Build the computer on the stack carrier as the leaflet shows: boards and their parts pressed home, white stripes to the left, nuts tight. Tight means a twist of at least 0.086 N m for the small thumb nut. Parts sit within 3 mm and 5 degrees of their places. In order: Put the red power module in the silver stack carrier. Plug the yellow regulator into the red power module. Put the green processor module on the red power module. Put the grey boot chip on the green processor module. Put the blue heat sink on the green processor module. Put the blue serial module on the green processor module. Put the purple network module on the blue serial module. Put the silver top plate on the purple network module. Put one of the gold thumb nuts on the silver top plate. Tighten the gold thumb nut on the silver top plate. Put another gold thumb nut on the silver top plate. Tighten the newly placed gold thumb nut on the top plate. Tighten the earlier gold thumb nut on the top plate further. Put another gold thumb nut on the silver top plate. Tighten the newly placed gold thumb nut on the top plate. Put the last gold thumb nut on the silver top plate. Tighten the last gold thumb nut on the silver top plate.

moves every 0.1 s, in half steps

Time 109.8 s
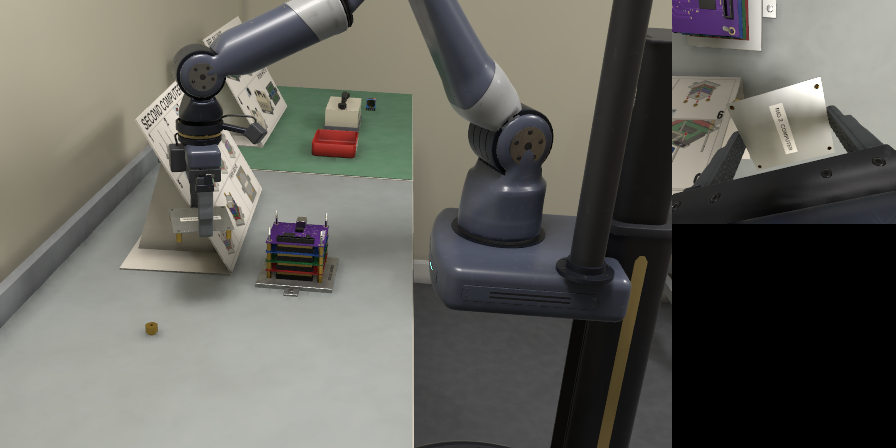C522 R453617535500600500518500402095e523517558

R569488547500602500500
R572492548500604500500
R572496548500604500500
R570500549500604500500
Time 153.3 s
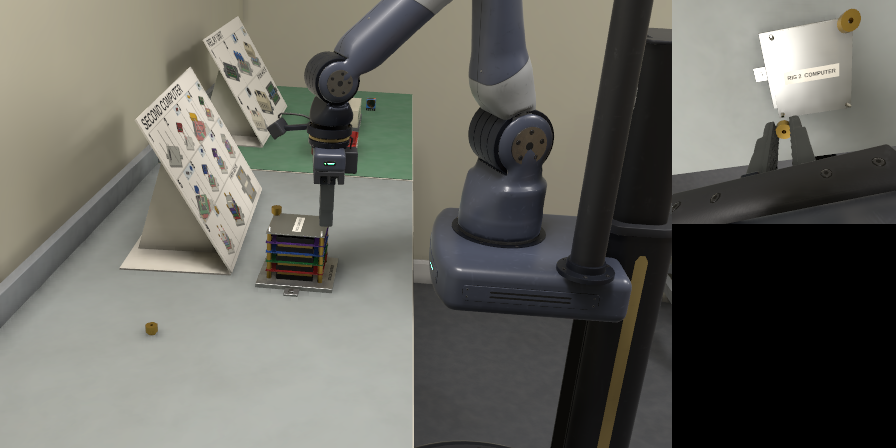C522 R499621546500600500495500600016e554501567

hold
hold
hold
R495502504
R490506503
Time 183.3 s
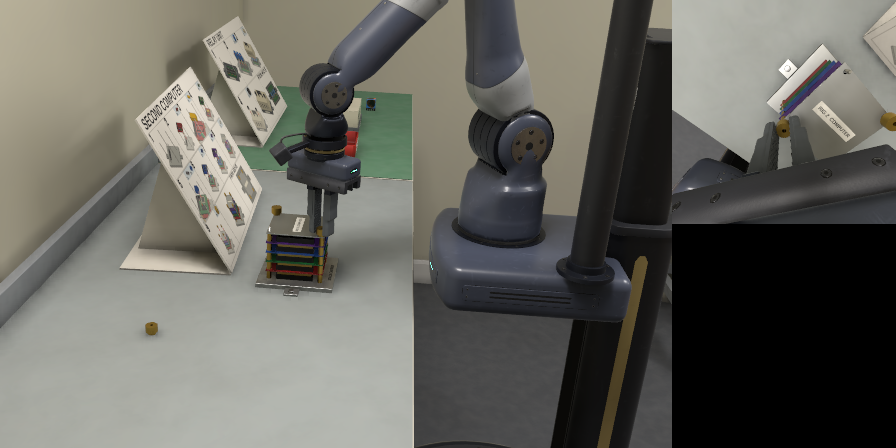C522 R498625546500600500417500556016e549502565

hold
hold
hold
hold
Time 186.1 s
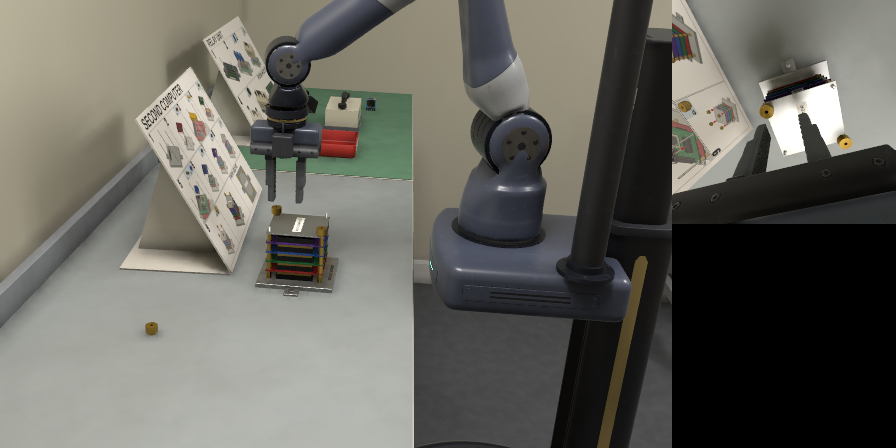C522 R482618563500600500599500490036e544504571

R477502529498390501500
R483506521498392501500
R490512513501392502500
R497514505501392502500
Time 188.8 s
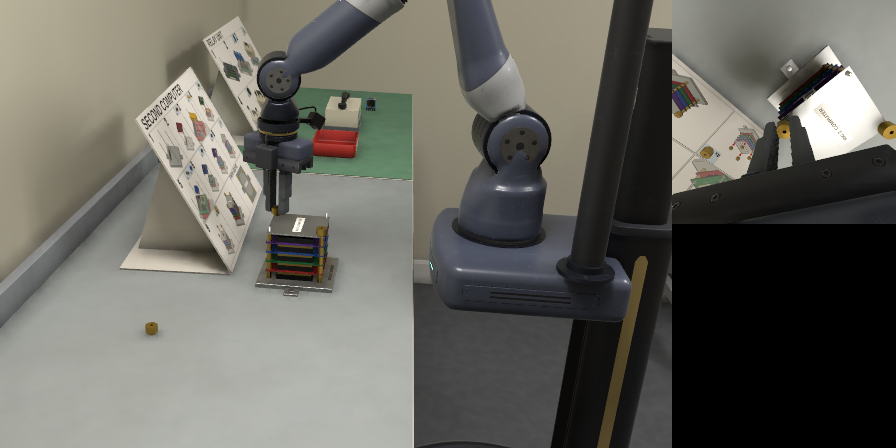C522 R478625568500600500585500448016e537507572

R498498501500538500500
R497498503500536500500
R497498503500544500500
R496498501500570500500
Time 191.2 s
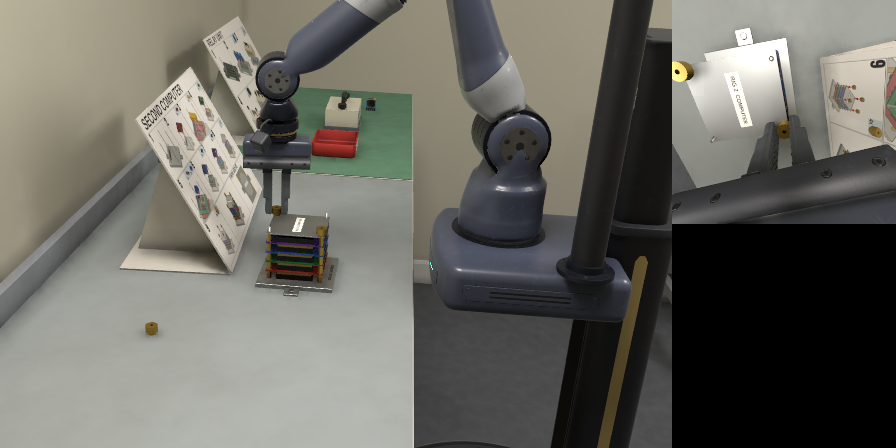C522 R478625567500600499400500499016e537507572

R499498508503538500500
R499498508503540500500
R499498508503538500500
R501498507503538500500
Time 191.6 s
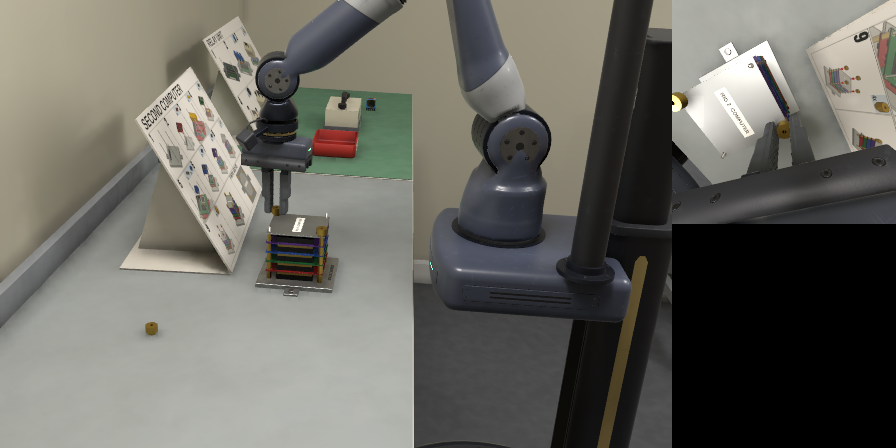C522 R478625567500600499404501527016e537507572

R501498507503540500500
R501498507503538500500
R501498507502538499500
R501498507502538499500
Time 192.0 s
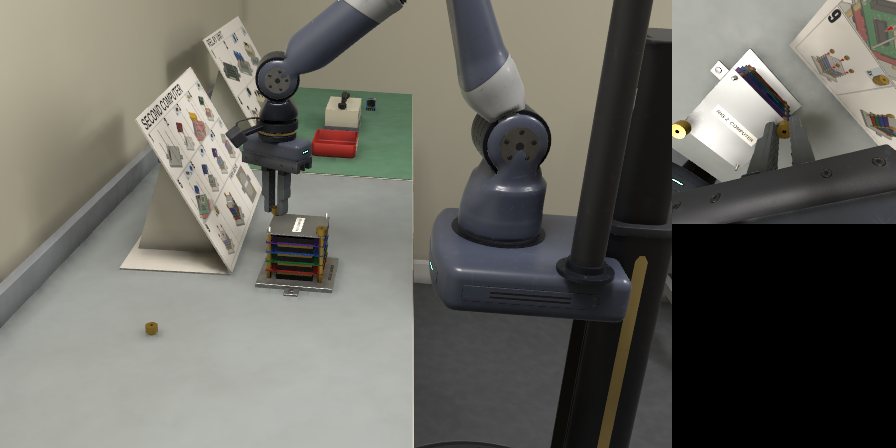C522 R478625567500600499415501553016e537507572

R501498507502536499500
R501498507503524500500
hold
hold
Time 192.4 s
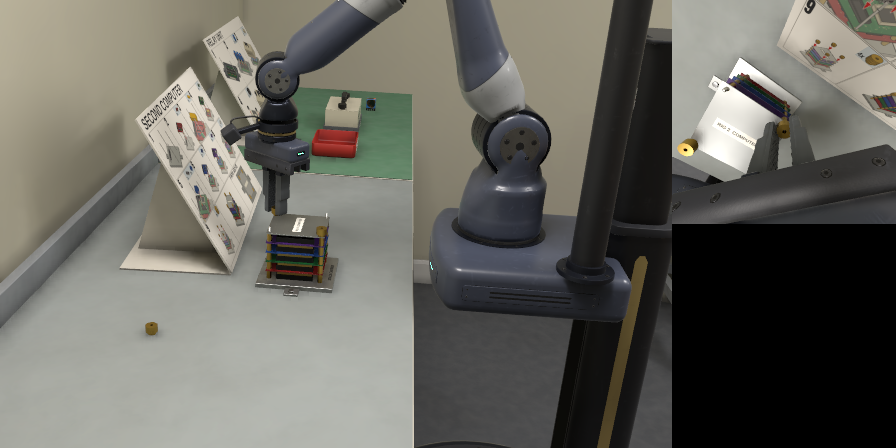C522 R478625567500600499426500567016e537507572

R501500502500500500500
hold
hold
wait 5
R501500502500500500510
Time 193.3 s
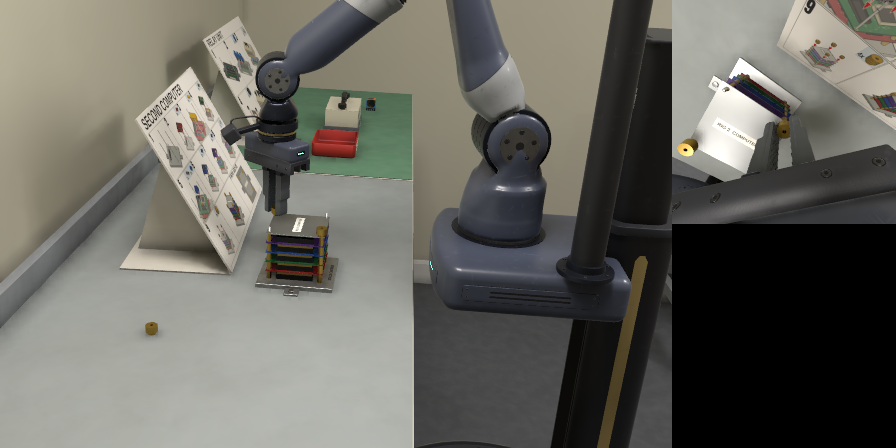C522 R478625567500600499426500567016e537507572

hold
hold
hold
hold
R501490502
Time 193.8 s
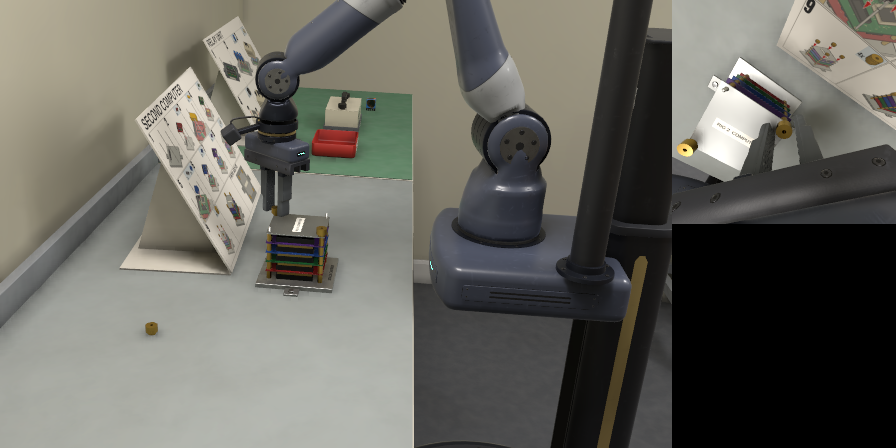C522 R478625567500600500426500567026e537507572

R501478504500500500510
R500456503500498500500
R497434497500494500500
R484440474500470500500
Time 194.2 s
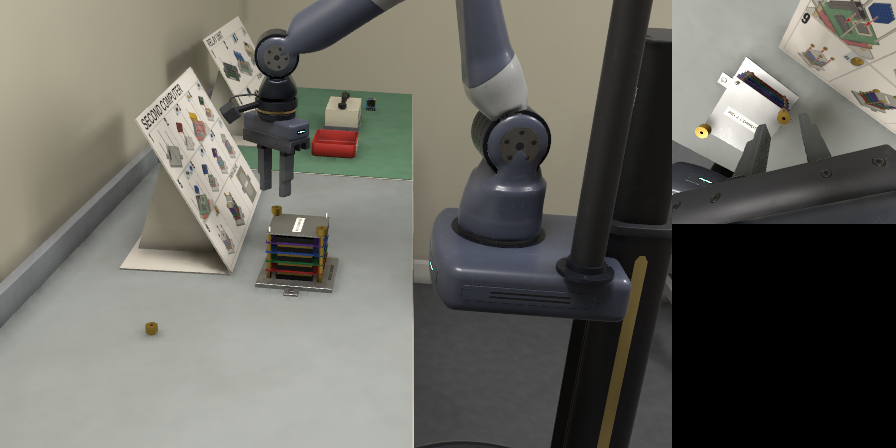C522 R477614566500600500423500563036e542504572

R465468443500436500500
R453502425500412500500
R450526422500406500500
R448536419500404500500
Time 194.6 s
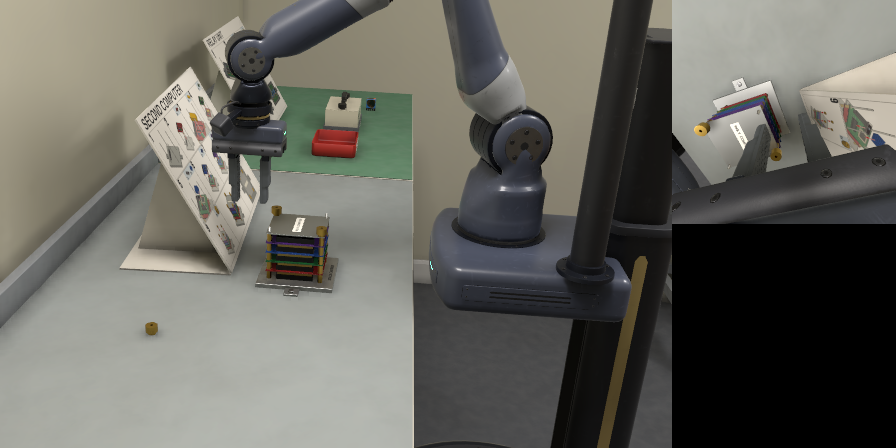C522 R467616550500600500400500503036e535508566

R448538419498406501500
R449540420498406501500
R451540419498404501500
R451538419498404501500
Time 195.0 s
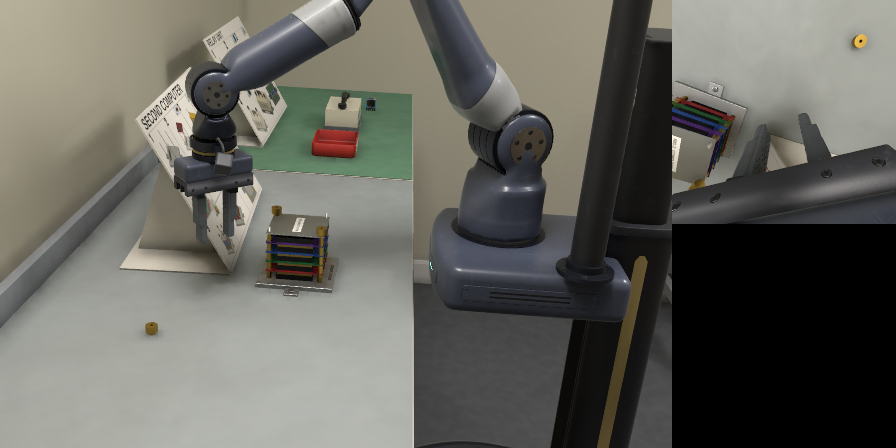C522 R455625532500600500424500436036e522517557

R449536420498406501500
R449538420500406500500
R449538420500404500500
R454536427498410501500
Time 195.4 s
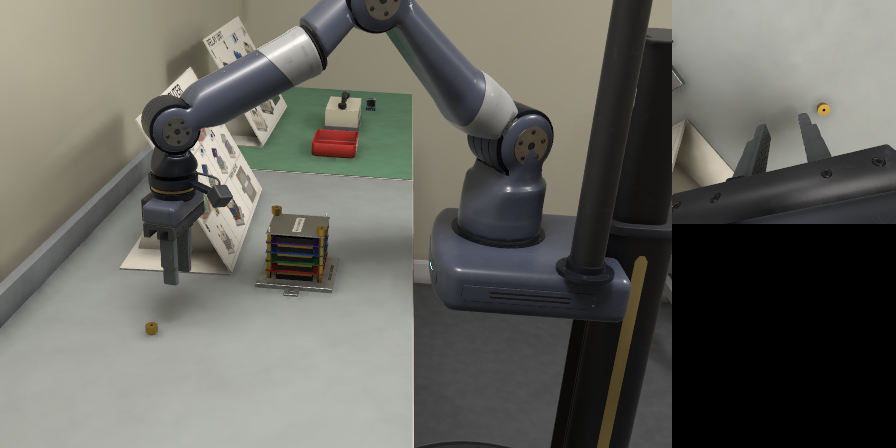C522 R445632516501600501477501403036e511531546

R459532433498418501500
R469524448498436501500
R479514468498458501500
R490506485498478501500
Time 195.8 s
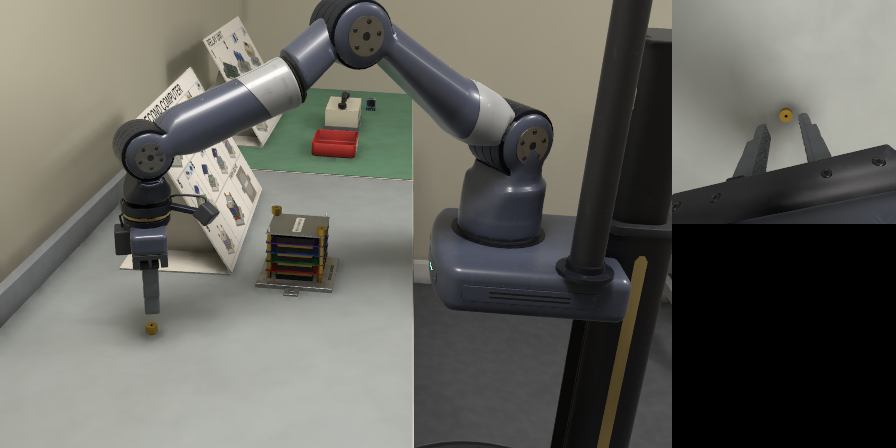C522 R437638503500600500527500404036e505543539

hold
R500498500
R501496502500500500500
hold
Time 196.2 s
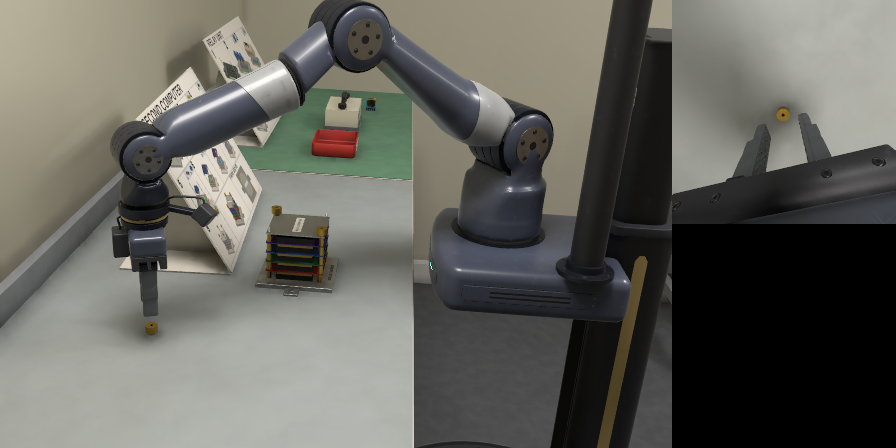C522 R437638503500600500529500404036e505544539

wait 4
R503498503
hold
hold
hold
R501506502
R504518502
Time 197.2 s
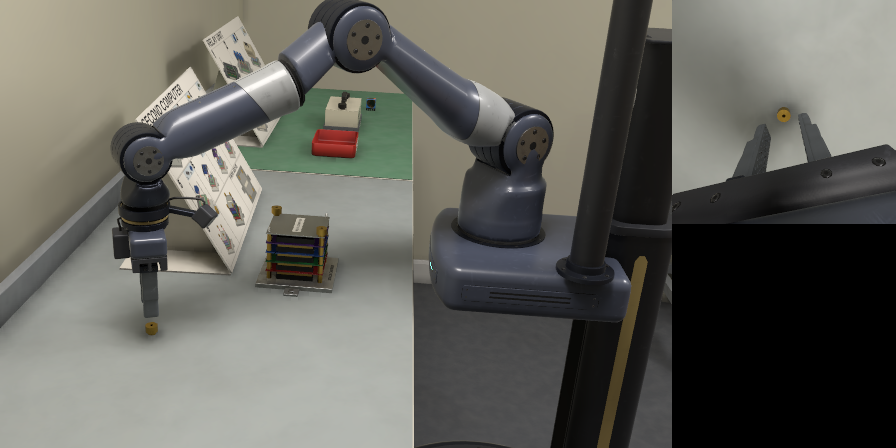C522 R437639503500600500529500404036e505544539

R504532502
R503540500
R501536502
R501522502
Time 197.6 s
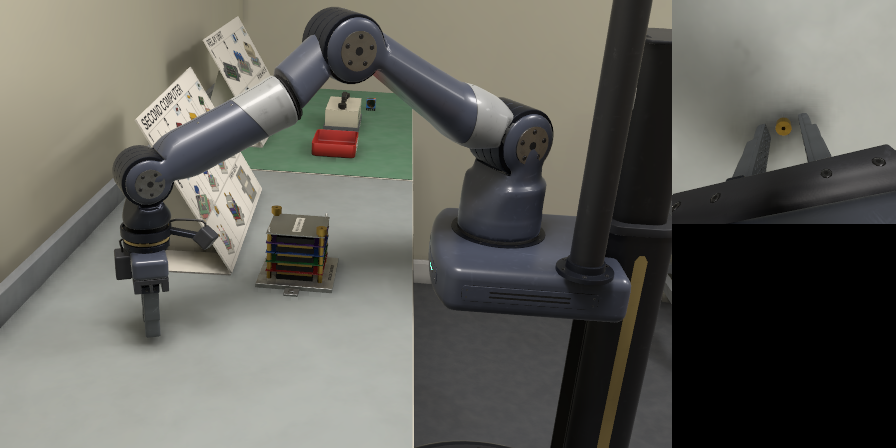C522 R437647503500600500529500404036e503548538

R503510503
hold
hold
R501496502500500500476
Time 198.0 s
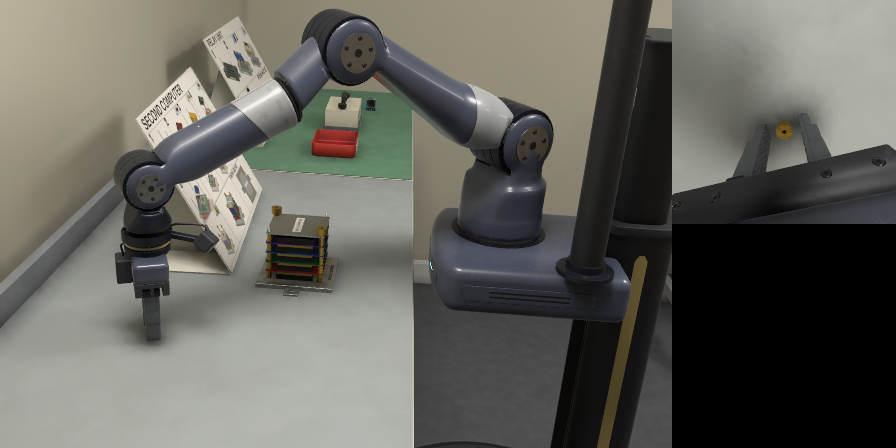C522 R437648503500600500529500404035e503549537

R501498502
hold
hold
hold
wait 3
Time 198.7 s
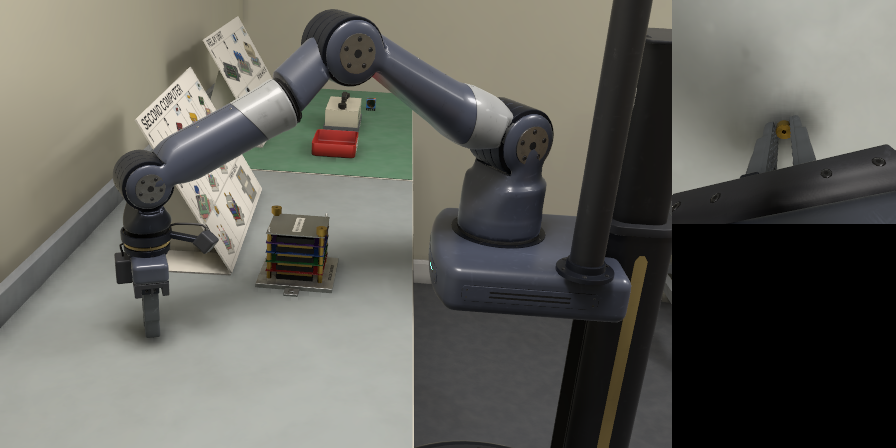C522 R437648503500600500529500404017e502549537

R503486500
R505472503500494500500
R519460521500468500500
R533456538500438500500
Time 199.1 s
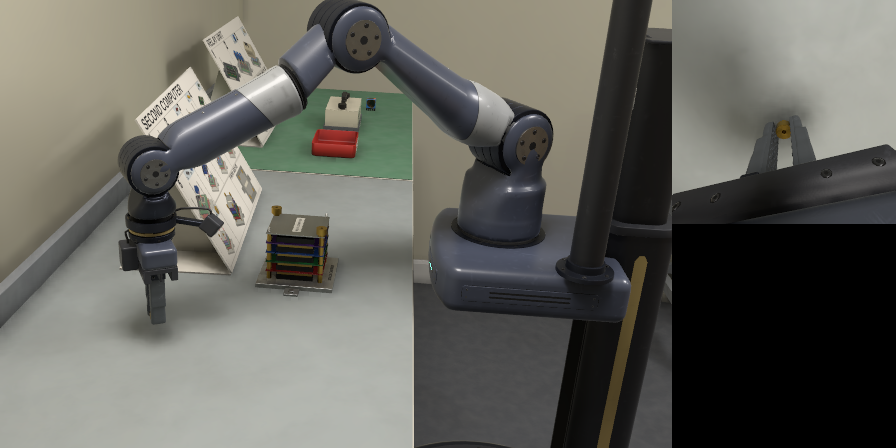C522 R440642506500600500545500411017e504544539

R543456550499418498500
R548462554499408498500
R552462556500404500500
R551462557500402500500
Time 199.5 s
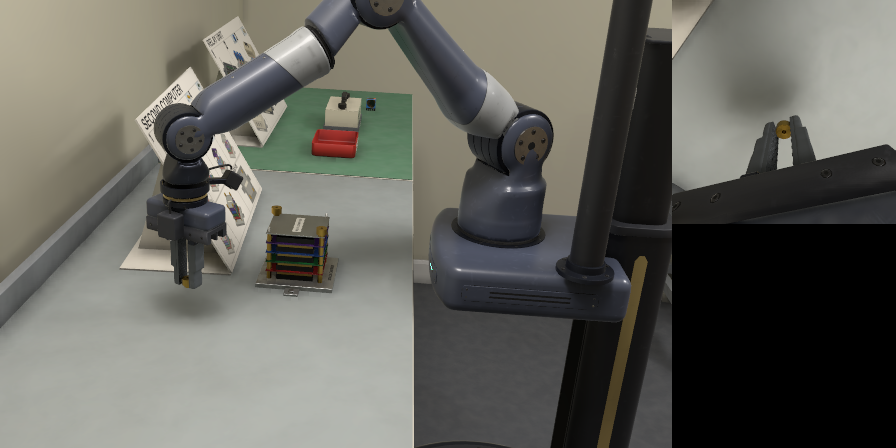C522 R450634518500600500592500460017e512530546

R551462557500400500500
R551462557500400500500
R551462557500402500500
R551462557500402500500
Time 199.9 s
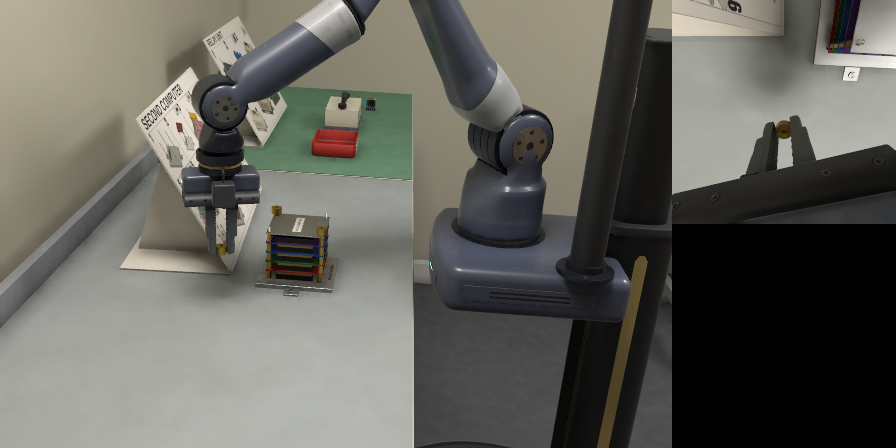C522 R461626530500600500594500534017e522518554

R551464557500404500500
R551462557502402499500
R551462557502402499500
R549466555500402500500
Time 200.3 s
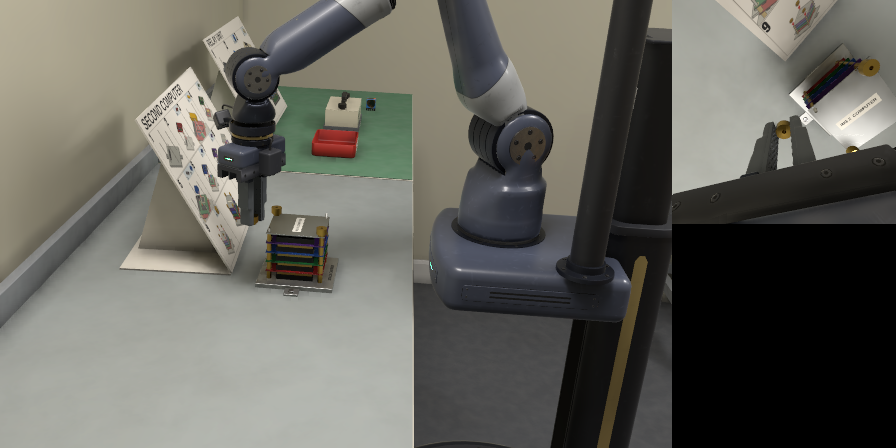C522 R472618542500600500546500589017e534509561

R544484549500414500500
R537504540500430500500
R522520524500458500500
R508524509
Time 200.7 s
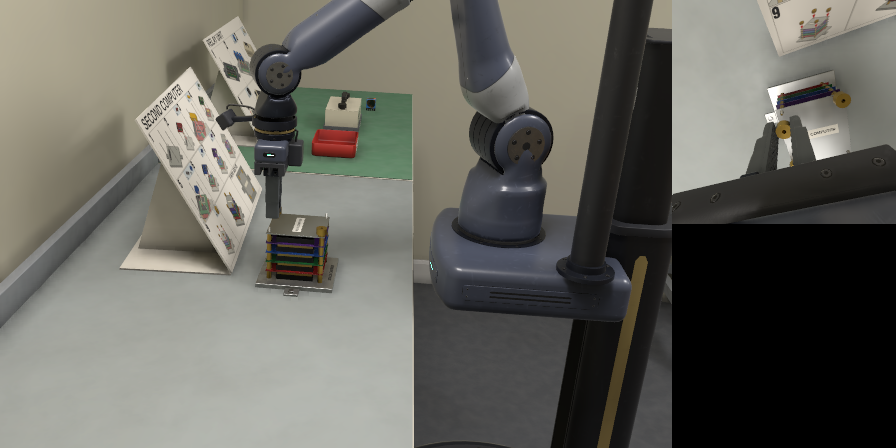C522 R478620549500600500505500600017e540506565

R500516503
R501504502500500500500
hold
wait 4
R500500500
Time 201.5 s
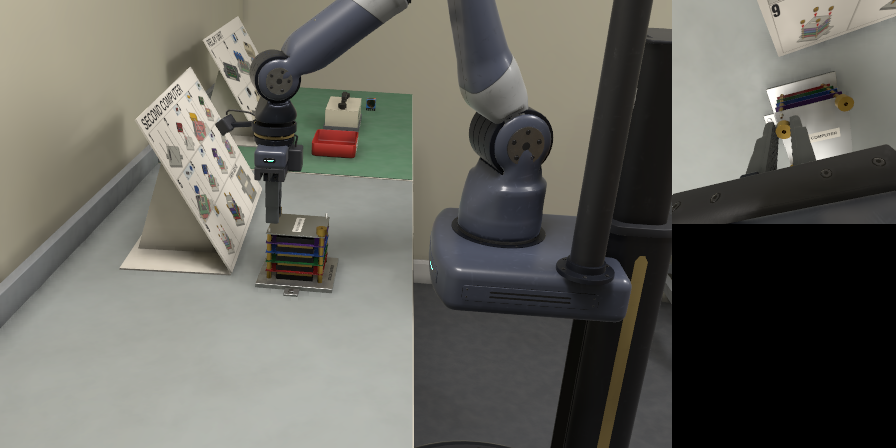C522 R478621549500600500505500600017e539506565

hold
hold
hold
R496502501
R490506500
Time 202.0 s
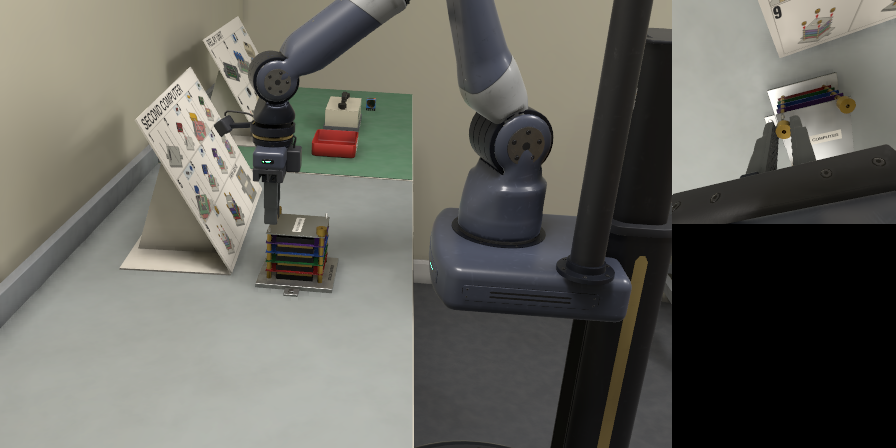C522 R477622549500600500505500600017e538507565

R493508501
R498508501
R501508502
R501508502
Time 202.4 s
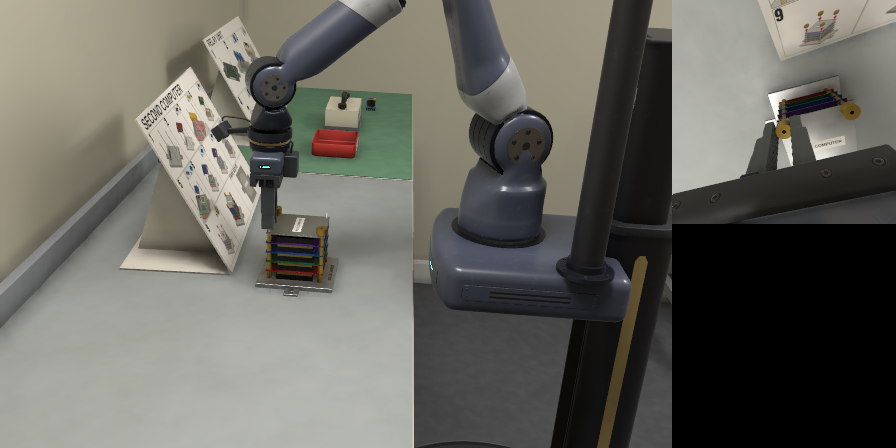C522 R476624549500600500505500600017e536508565

R501506502
R501504502
R501502502
hold
hold
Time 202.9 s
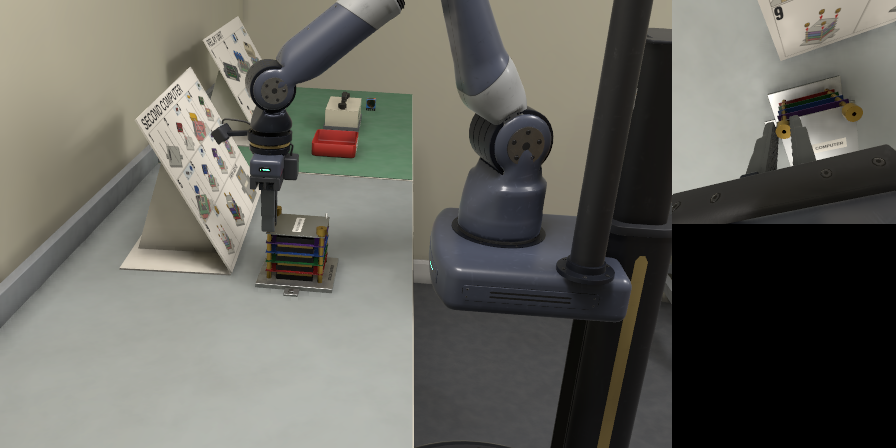C522 R476625549500600500505500600017e535508564

R501500502500548500490
R501500502500598500500
R501500502500614500500
R501500502500616500500
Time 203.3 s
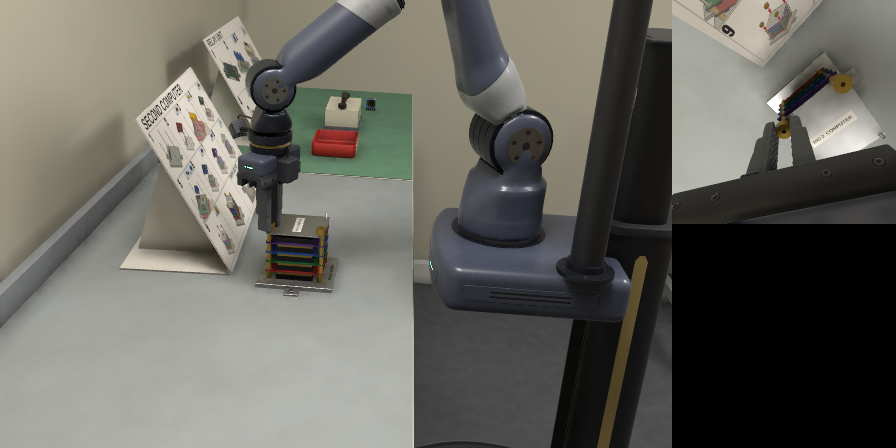C522 R476625549500600500559500581016e535508564

R501500502500616500500
R501500502500616500500
R500500500500616500500
R500500500500616500500
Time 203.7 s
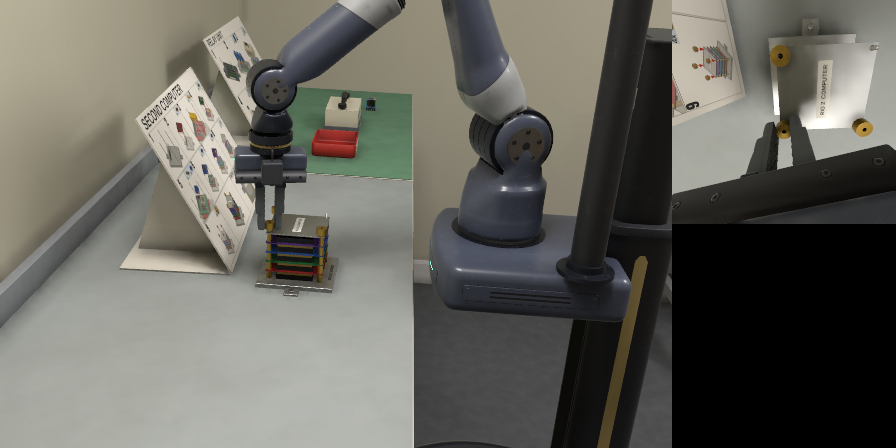C522 R476625549500600500600500505016e535508564

R500500500500616500500
R500500500500616500500
R500500500500616500500
R498500501500614500500
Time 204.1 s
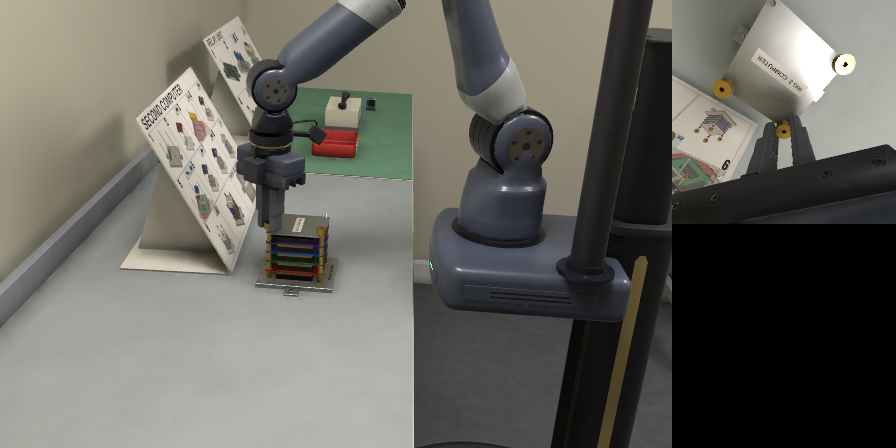C522 R477625549500600500568500427016e535508564

R498500501500618500500
R498500501500618500500
R498500501500614500500
R498500501500616500500
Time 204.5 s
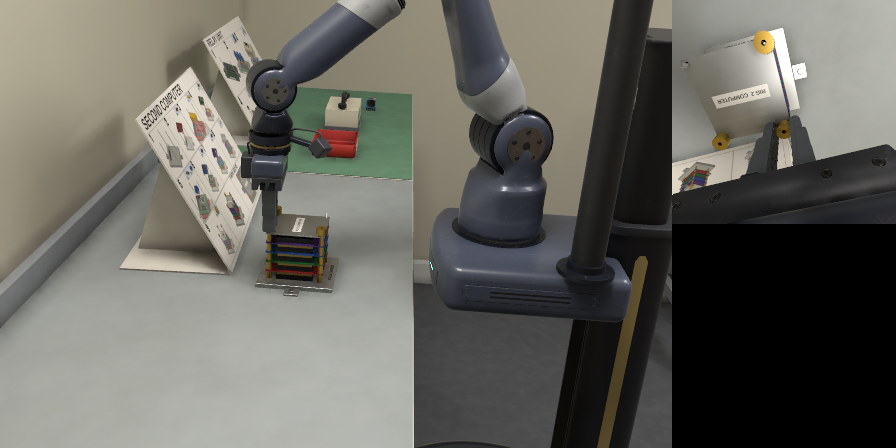C522 R477625549500600500486500401016e535508564

R498500501500616500500
R498500501500618500500
R498500501500618500500
R500500503500616500500
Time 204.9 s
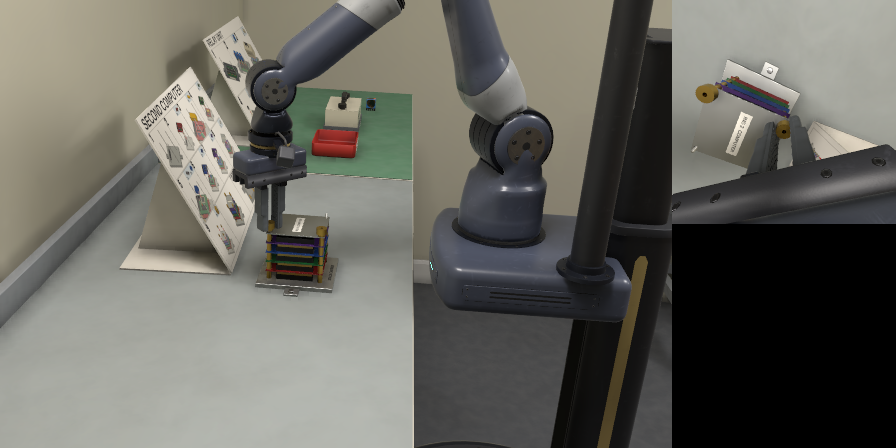C522 R476625549500600500414500449016e535508564

R500500503500614500500
R500500503500614500500
R500500503500616500500
R500500503500616500500
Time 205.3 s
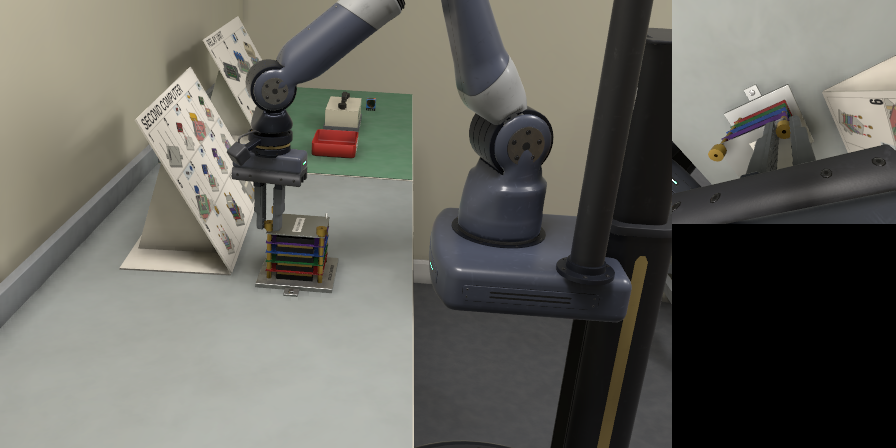C522 R476625549500600500405500533016e535508564

R500500503500616500500
R500498503500608500500
R500498503500568500500
hold
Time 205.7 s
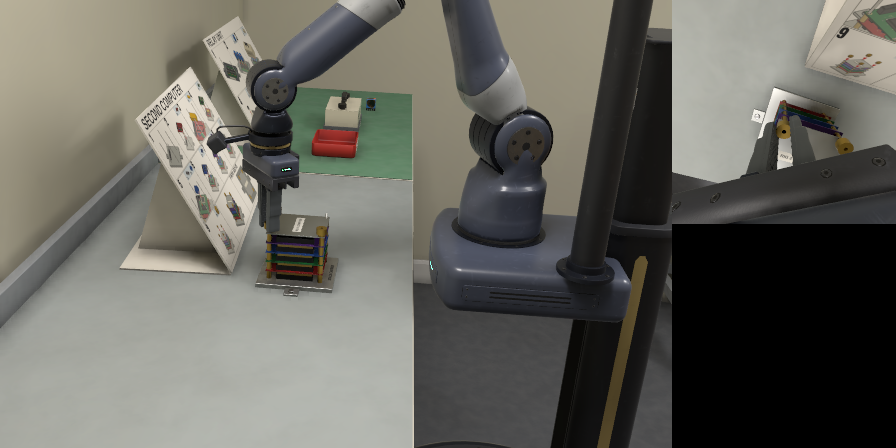C522 R476625549500600500451500587016e535508564

hold
R501498502500500500500
hold
hold
R500498503500486500510
